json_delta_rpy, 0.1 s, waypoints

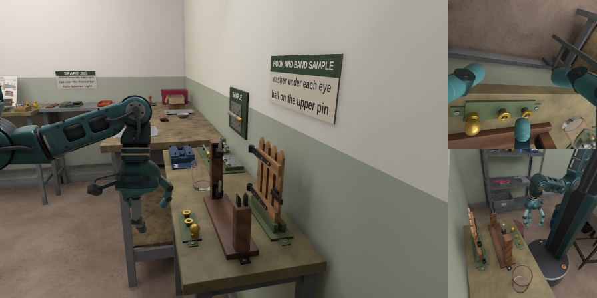R 357 28 928, 14 36 -92, 33 86 39, 75, tips 0 -52 153, 37 21 153, -37 21 153. Camera 283 -640 1277, 36 89 -29, 93 -38 1

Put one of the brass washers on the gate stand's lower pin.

{"arm": {"position": {"x": 60.4, "y": 26.0, "z": 15.4}, "rotation": {"roll": -3.7, "pitch": 5.0, "yaw": 28.2}, "grip": 0.31, "thumb": {"thumb_x": 0.0, "thumb_y": 17.4, "thumb_z": 0.0}, "index": {"index_x": -11.3, "index_y": -6.7, "index_z": 0.0}, "middle": {"middle_x": 11.4, "middle_y": -6.7, "middle_z": 0.0}}}
